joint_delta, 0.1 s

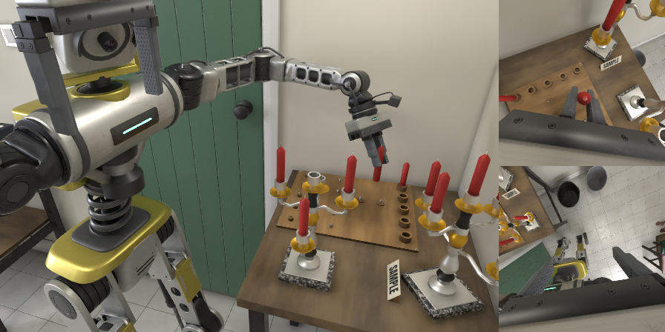R joints 164 40 -116 98 -33 109 -125, 285 -187 533, 0 0 -100, 0 -100 0, 110. L joints 74 81 -76 94 -83 58 -19, 497 416 201, 46 -25 -85, -49 -87 0, 17. Torso joints 457. Base. Camera 571 -433 648, -41 77 -50, 89 45 -3

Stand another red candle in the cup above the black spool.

L526504534564551576424494 B500500500
